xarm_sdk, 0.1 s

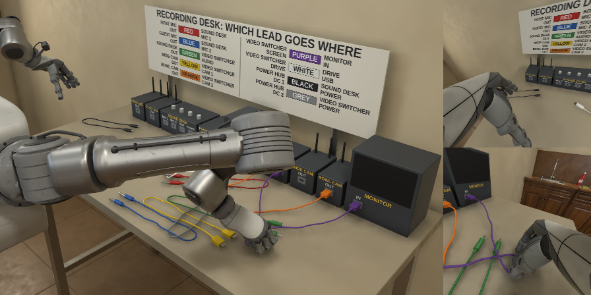R 536 -384 866, 42 5 -91, 12 -99 0, 3, tips 17 37 122, 19 65 123, 7 47 79, -11 43 71. L 501 438 1093, 27 -32 -91, -77 -64 0, 104, tips 9 10 133, 25 -112 135, 6 -113 135, -11 -113 131. Base. Camera -206 -934 1609, 65 61 -45, 68 -73 0
right.set_servo_cartesian([536.0, -384.1, 865.5, -180.0, -25.0, 6.6])
right.set_gripper_position(23)
right.move_thumb(17.5, 36.9, 121.7)
right.move_index(18.9, 64.6, 123.2)
right.move_middle(6.6, 47.2, 79.4)
right.move_ring(-10.7, 43.4, 71.2)
left.set_servo_cartesian([501.2, 437.6, 1093.3, -179.9, -25.0, -50.4])
left.set_gripper_position(850)
left.move_thumb(8.8, 9.9, 133.1)
left.move_index(24.9, -112.5, 134.8)
left.move_middle(6.5, -112.6, 135.3)
left.move_ring(-11.4, -113.2, 131.3)
base.move(0.0, 0.0, 0.0)

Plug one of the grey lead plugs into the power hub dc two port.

right.set_servo_cartesian([537.3, -383.6, 861.0, -180.0, -25.1, 6.6])
right.set_gripper_position(35)
right.move_thumb(17.1, 36.1, 121.9)
right.move_index(18.5, 66.0, 123.8)
right.move_middle(6.5, 47.4, 79.9)
right.move_ring(-10.7, 43.5, 71.6)
left.set_servo_cartesian([500.8, 437.6, 1093.5, -179.8, -25.0, -50.4])
base.move(0.0, -0.1, 0.0)
